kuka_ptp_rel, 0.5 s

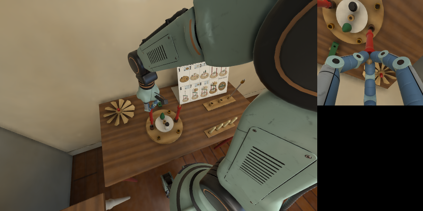R joints -19 3 117 -4 53 -68, 357 119 262, -1 -1 -100, 2 100 -1, 4, tips 0 -11 146, 8 4 146, -9 5 146. Torso joints 284. Base. Camera 41 186 725, 55 -19 -82, -33 -94 0

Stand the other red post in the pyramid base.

PTP_REL {A1 -0.53, A2 0.92, A3 0.68, A4 -0.63, A5 -1.40, A6 0.49}
GRIP(0.0)
